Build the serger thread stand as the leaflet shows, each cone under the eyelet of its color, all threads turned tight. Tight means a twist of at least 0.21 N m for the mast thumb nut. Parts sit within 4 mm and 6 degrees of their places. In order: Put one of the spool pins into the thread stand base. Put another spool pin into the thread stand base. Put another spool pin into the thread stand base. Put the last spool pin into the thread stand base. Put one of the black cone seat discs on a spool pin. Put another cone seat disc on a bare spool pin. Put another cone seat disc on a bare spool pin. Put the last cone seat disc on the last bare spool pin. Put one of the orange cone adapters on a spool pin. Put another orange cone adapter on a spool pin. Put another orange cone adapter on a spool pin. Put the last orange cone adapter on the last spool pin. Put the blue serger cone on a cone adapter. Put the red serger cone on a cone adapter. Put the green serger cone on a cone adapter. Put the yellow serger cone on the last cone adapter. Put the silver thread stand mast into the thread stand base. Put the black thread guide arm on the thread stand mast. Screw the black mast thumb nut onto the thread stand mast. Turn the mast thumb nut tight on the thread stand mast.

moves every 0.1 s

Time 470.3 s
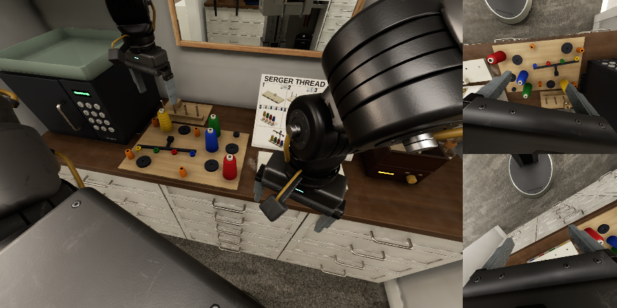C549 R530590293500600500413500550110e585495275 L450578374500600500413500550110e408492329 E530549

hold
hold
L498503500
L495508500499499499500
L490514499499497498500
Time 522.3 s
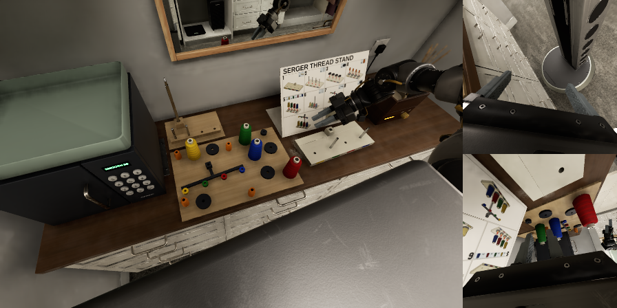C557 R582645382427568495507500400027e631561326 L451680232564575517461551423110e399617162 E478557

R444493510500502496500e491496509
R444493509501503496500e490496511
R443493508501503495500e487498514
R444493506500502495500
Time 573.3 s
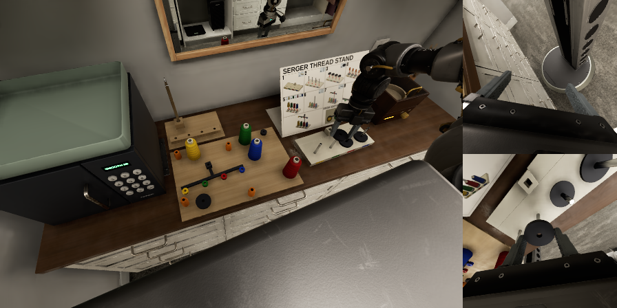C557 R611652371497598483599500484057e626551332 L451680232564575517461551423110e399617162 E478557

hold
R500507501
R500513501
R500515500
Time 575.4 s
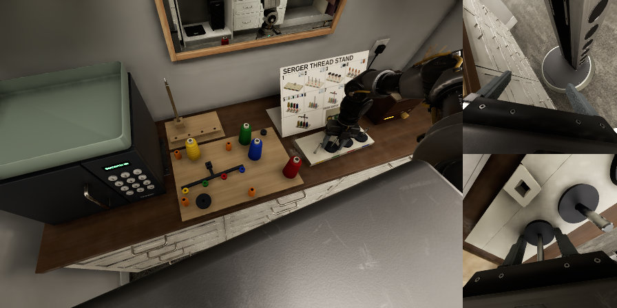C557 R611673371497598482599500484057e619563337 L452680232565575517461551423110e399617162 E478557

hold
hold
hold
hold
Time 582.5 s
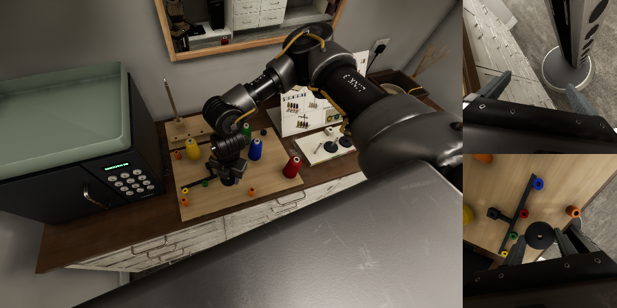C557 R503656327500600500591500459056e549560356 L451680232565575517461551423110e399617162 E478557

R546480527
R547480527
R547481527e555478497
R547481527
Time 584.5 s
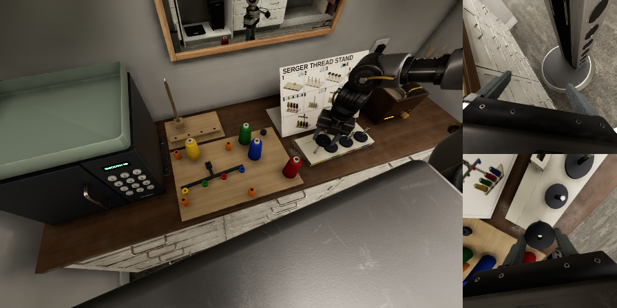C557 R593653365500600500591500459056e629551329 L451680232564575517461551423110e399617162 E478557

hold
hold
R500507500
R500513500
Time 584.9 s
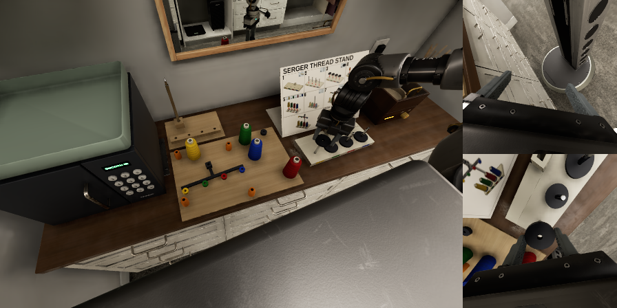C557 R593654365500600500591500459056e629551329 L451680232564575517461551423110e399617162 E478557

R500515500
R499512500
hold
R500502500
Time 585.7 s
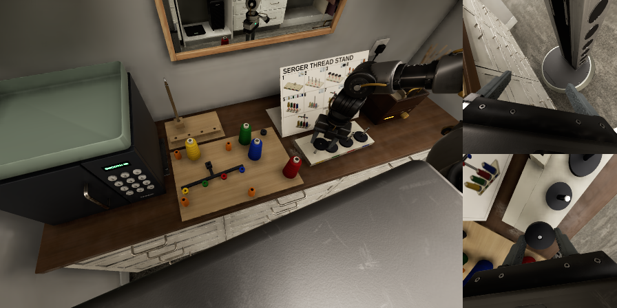C557 R593659365500600500591500459056e628553330 L451680232564575517461551423110e399617162 E478557

R500522500
R500530500
R500531500
R500525500
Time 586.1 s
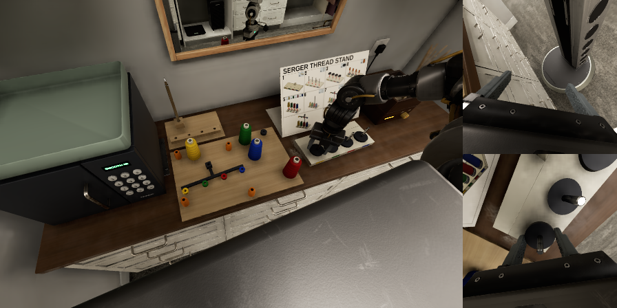C557 R593671365500600499591500459056e625558333 L451680232564575517461551423110e399617162 E478557

R500517500
R499508500
R500503499
hold
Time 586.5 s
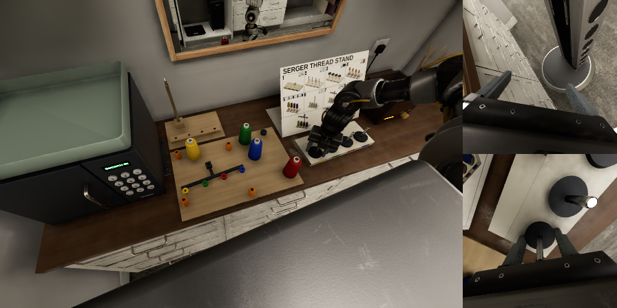C557 R593674365500600500591500459056e623561334 L452680232564575517461551423110e399617162 E478557

hold
R500501500500500500511
hold
hold
hold
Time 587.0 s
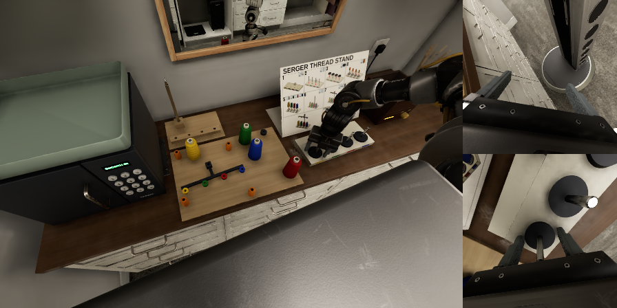C557 R593674365500600500591500459067e623561334 L451680232565575517461551423110e399617162 E478557

hold
hold
hold
R500486500
R500472500
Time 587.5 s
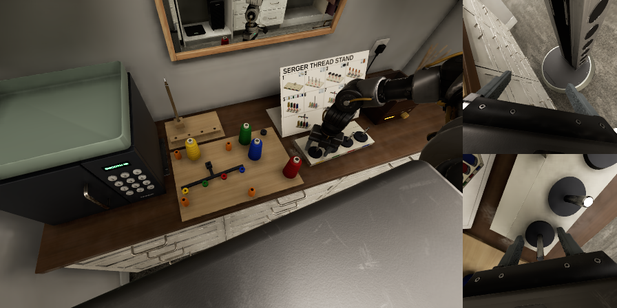C557 R593670365500600500591500459067e624560333 L451680232565575517461551423110e399617162 E478557

R500463500
R499462499
R494460497500501500500
R487459494501502499500
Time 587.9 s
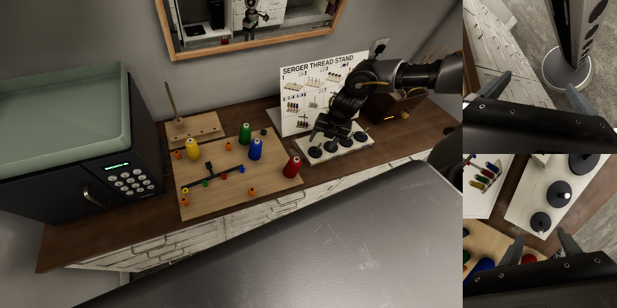C557 R591654364500600501591501458067e629553329 L451680232565575517461551423110e399617162 E478557

R474462489502503499500
R462468484502503499477
R455475481502504499500
R452481479502505498500
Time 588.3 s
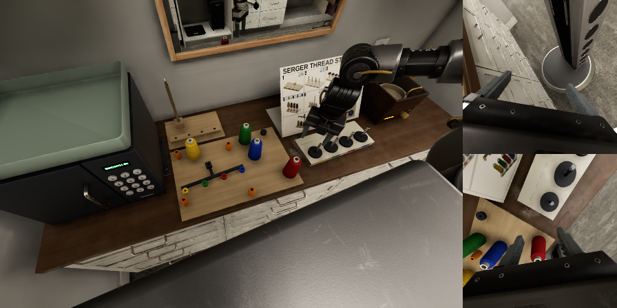C557 R576642358501600505589501454059e627549332 L451680232564575517461551423110e399617162 E478557

R450486477502505498500
R450491476502504499500e458488531
R450497474502504499500e447487534
R452502473502505498500e440491534
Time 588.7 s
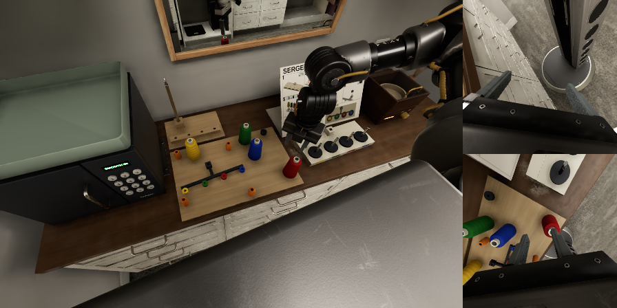C557 R558639349504600508586501449044e610545344 L451680232564575517461551423110e399617162 E478557

R453509471502505498500e433501532
R455515470502505499500e428502527 Le500500500
R458522469502504499500e423510522
R463527470502504498500e424519515
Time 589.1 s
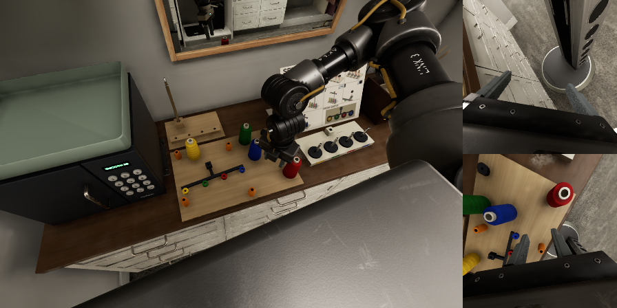C557 R540645337507599511582500443044e581547355 L452680232565575517461551423110e399617162 E478557

R464529469502505499500e427528508 Le499500500
R467531470502505499500
R473530474501504499500
R481524481501502499500
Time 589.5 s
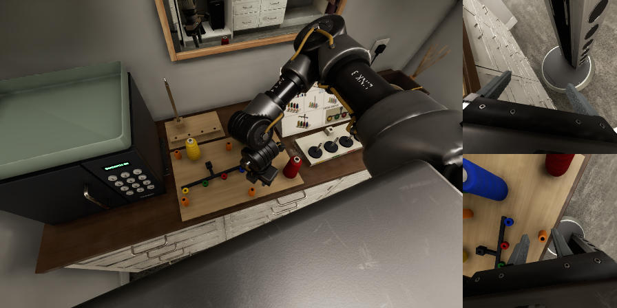C557 R526658324510599513578500438044e553559357 L452680232565575517461551423110e399617162 E478557

R490516489
hold
hold
R501500500
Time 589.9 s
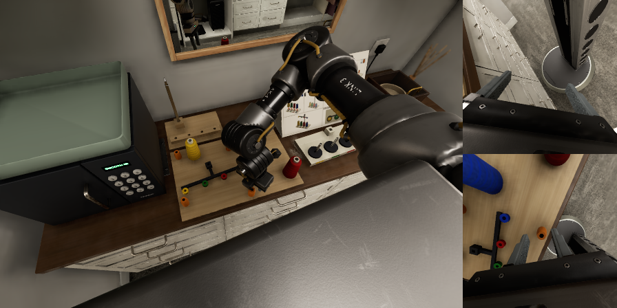C557 R524661322511599513578500438044e547563355 L451680232564575517461551423110e399617162 E478557

hold
R498506498500501500500
R496517495
R496526494501501500500
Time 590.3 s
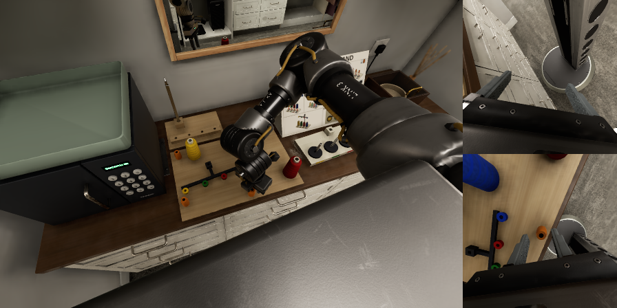C557 R523665321511599513578500437044e547566355 L452680232565575517461551423110e399617162 E478557

R498530496
R500527499500500500500
R501521500
R500513500
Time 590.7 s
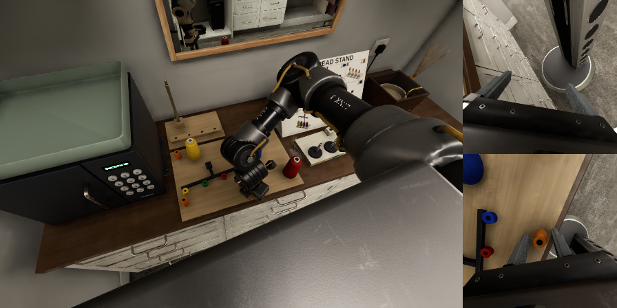C557 R523675321511598513577500437044e547575353 L452680232564575517461551423110e399617162 E478557

R500506500
hold
hold
R500500500500500500460
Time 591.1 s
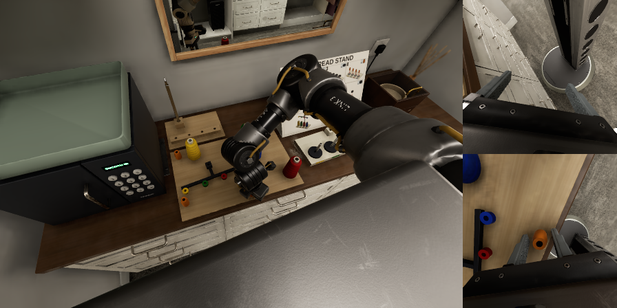C557 R523676321511598513577500437044e547577352 L452680232565575517461551423110e399617162 E478557

R500500500500500500460
R500500500500500500460
R500500499500500500472
hold
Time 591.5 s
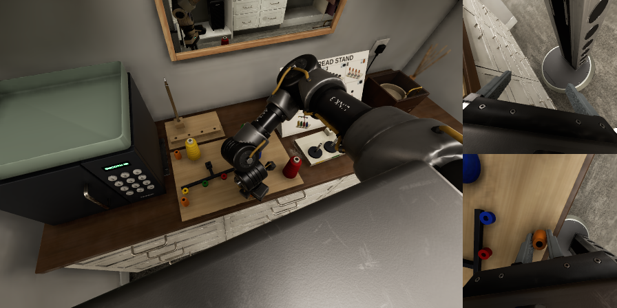C557 R523676321511598513577500437025e547577352 L451680232564575517461551423110e399617162 E478557

hold
hold
hold
R501486503e498486503
R504473507500501500500e503473508
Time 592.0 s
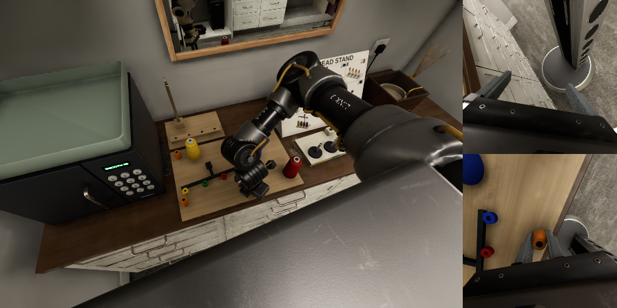C557 R523673321511598514577500437025e547575353 L451680232564575517461551423110e399617162 E478557

R510464517500503500500
R517462527500505500500
R523464536500506500500
R528469539500506500500
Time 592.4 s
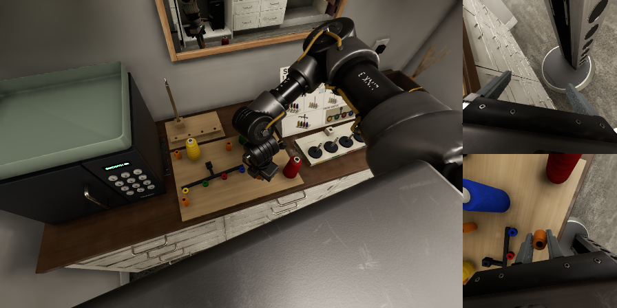C557 R530658333512598513573500432025e559560357 L452680232565574517461551423110e399617162 E478557

R531474540500506500500
R532476541500506500500
R533480540500507500500e551476492
R536483540500507499500e546478490
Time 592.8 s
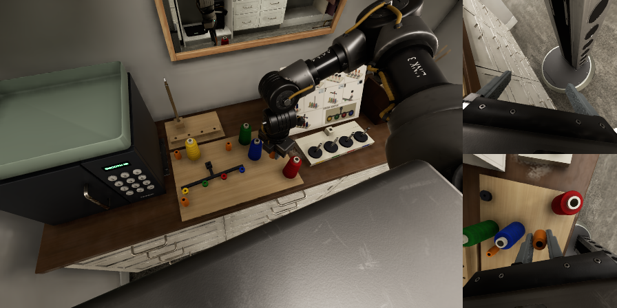C557 R544649349513599511566500425025e581548355 L451680232565575517461551423110e399617162 E478557

R538485539501507499500
R540487539501507500500
R543491537500508500500
R545493535500508500500
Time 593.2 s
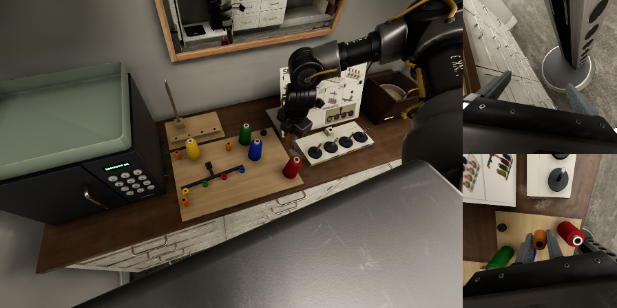C557 R560645365514599510558500419025e599544350 L451681232565575517461551423110e399617162 E478557

R546495532501508500500
R547497530501508500500
R549501527500508499500e524500486
R551503525500508499500
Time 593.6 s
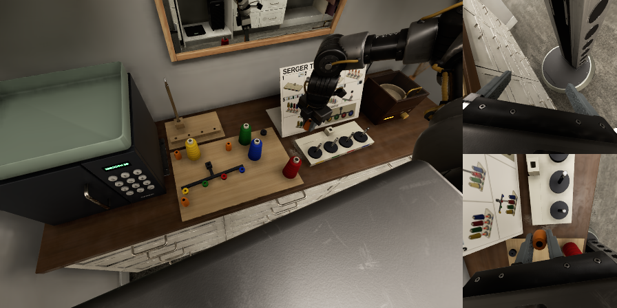C557 R580644377515599508549500413025e611544343 L451680232565575517461551423110e399617162 E478557

R551505522501508500500e523508485
R553506520501509500500e521511486
R554506516500509500500
R555506514500509500500
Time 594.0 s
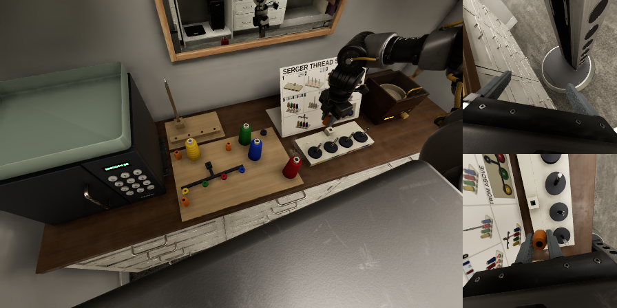C557 R599646384515599506539500408025e620547338 L451680232564575517461551423110e399617162 E478557

R554506512501509499500e514511489
R555506510501509499500
R555505507501509499500
R557506504500510500500
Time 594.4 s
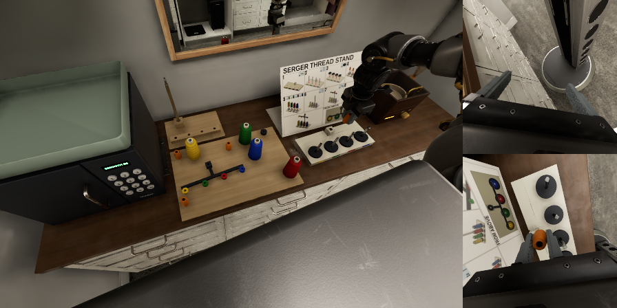C557 R622648388517599505527500404025e625550333 L452679232564575517461551423110e399617162 E478557

R557506500500510500500
R555506497500510500500
R548505495501508499500
R537504494501507499500
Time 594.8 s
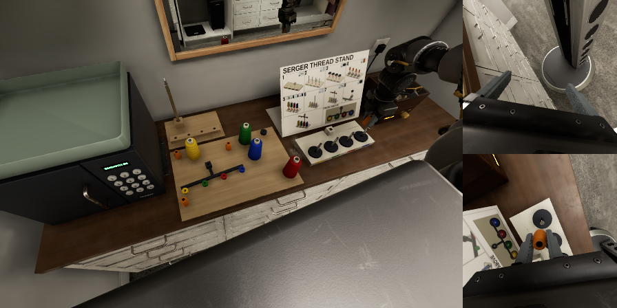C557 R645651387517599503513500401025e627554331 L451680232564575517461551423110e399617162 E478557

R522502496
hold
R500499500
hold
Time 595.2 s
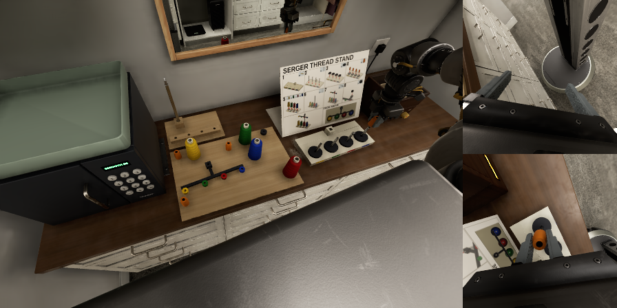C557 R649651386517598502510501401025e627555331 L452680232564575517461551423110e399617162 E478557

hold
R500507499
R500513499
R500515499
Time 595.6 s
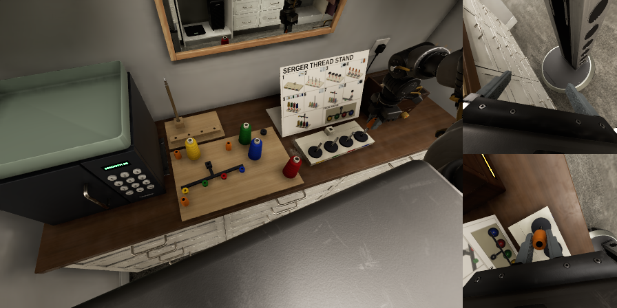C557 R649654386517598502510501401025e627556331 L451680232564575517461551423110e399617162 E478557

R500512500
R500507500
hold
hold
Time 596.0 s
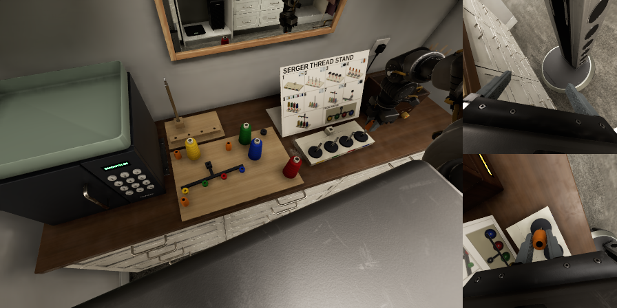C557 R649657386517598502510501401025e626558332 L451680232564575517461551423110e399617162 E478557

hold
hold
R500510501
R500520500
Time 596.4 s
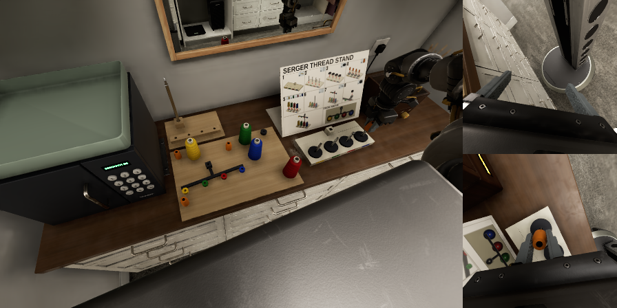C557 R649660386517598502510501401025e625559332 L451680232564575517461551423110e399617162 E478557

R500526500
R500526500500500500500
R500521500
R500514500
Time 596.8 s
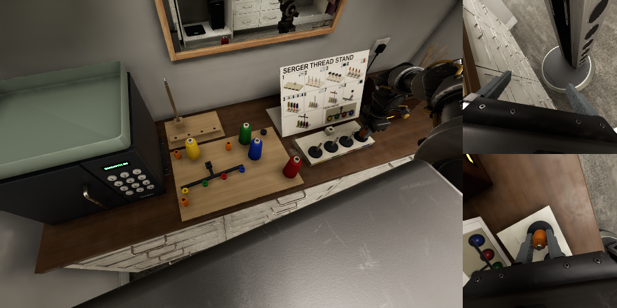C557 R649669386517598502510500401025e621566334 L451680232564575517461551423110e399617162 E478557

R500507500
hold
R500501500
hold
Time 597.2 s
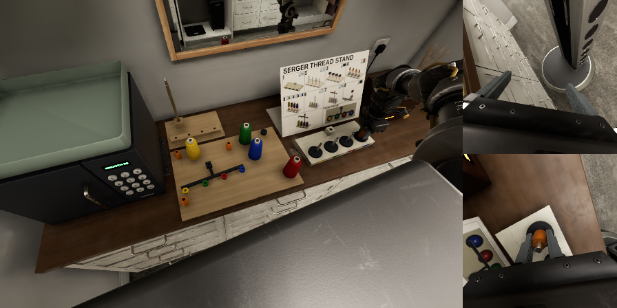C557 R650670386517598502510500401025e621567335 L452680232565575517461551423110e399617162 E478557

hold
R500501500500500500512
hold
hold
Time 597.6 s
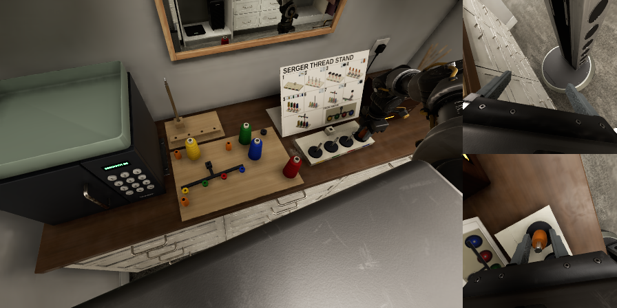C557 R649670386517598502510500401037e620567335 L452680232565575517461551423110e399617162 E478557

hold
hold
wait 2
R500485500
R499471501
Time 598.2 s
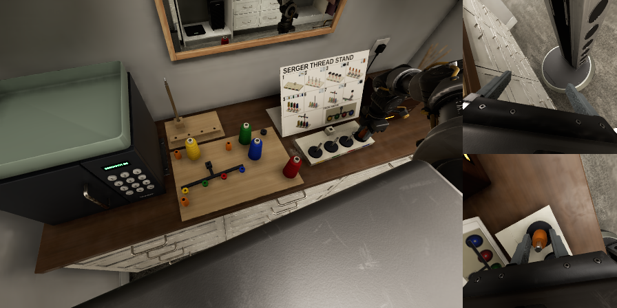C557 R649668386517598502510500401037e621566334 L451680232564575517461551423110e399617162 E478557

R492462501e512469495
R481461502500501500500e510472496
R465466503500502500500e506477499
R452475503499502500507e499484503
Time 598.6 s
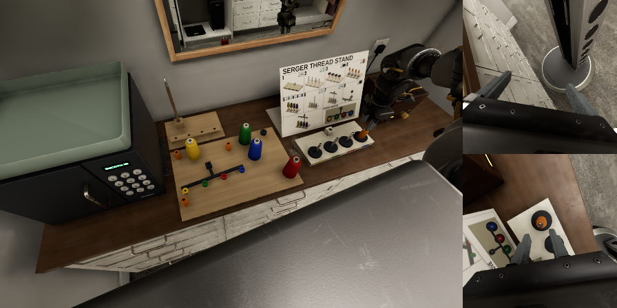C557 R642654387517598502509501400037e626555332 L451680232565575517461551423110e399617162 E478557

R445482503499502500500
R442486502499503500500
R442489499500503500500
R442490497500503500500
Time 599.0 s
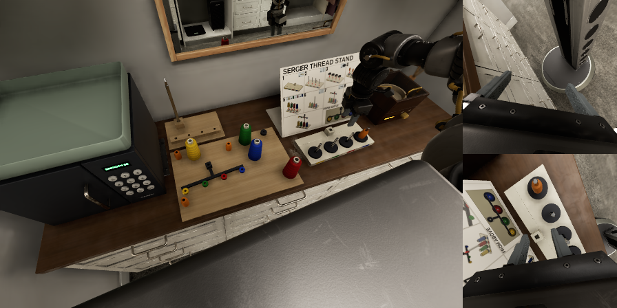C557 R622648388518598501506500400044e623552335 L452680232565575517461551423110e399617162 E478557

R442491496499503501500
R442492495499503501500e479494517
R441493494499503500500
R442493493500502500500e473491517
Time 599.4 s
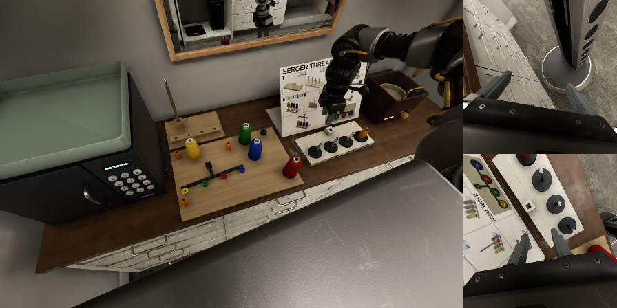C557 R595644386518598501501500400044e614549341 L451680232564575517461551423110e399617162 E478557

R442493491500502500500e470490518 Le501500500
R443493491500503500500e467489518
R442493491499503501500e463488518
R442494491499503501500e459486517
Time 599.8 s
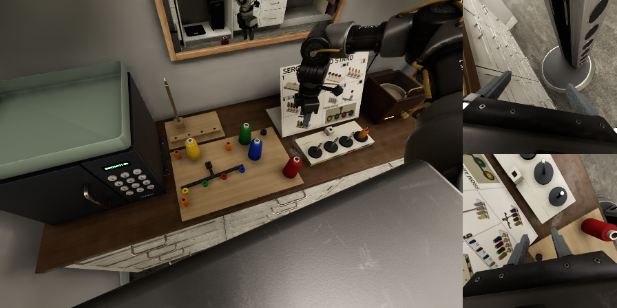C557 R571641382517598500497501400044e601545349 L451680232564575517461551423110e399617162 E478557

R442494491499503500500e456486516
R442494491500503500500e456493514
R442494492500503500500e454495512
R442497491500503500500e449493510
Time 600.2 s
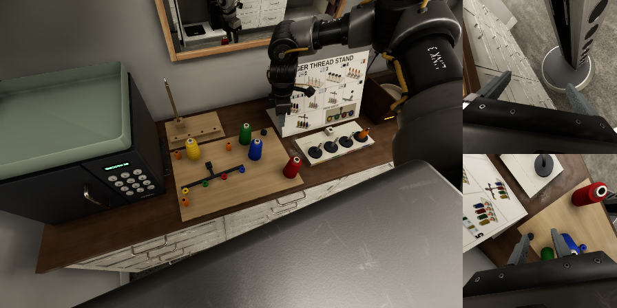C557 R548639379518598499493500400044e582541355 L452680232565575517461551423110e399617162 E478557

R442498492500503500500e449492507
R442500492e450500505
R443505493499502500500e450507503
R444511493499503501500e449511500
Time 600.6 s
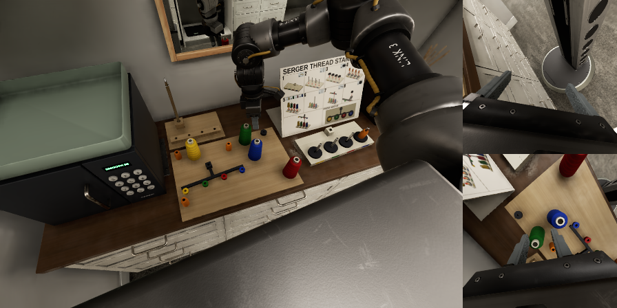C557 R524640375518598498489500401044e561542357 L452681232565575517461551423110e400617162 E478557

R448521494500503501500
R453528494501503500500
R464533496
R477532497500501500500
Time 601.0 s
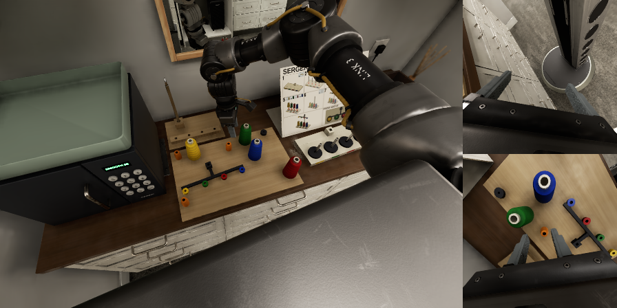C557 R505650373518598498485500401044e541550355 L452680232565575517461551423110e400617162 E478557

R490521499
hold
hold
hold
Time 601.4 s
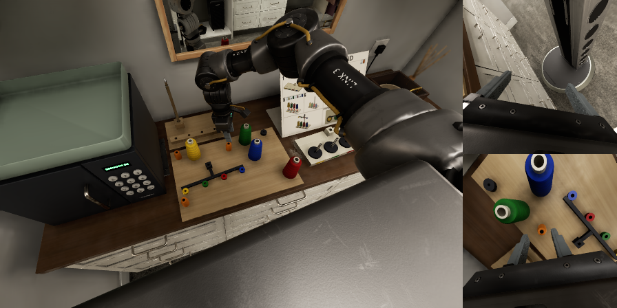C557 R502655373518598497485500401044e537555354 L451680232564575517461551423110e399617162 E478557

hold
hold
R497511500
R495523500500501500500
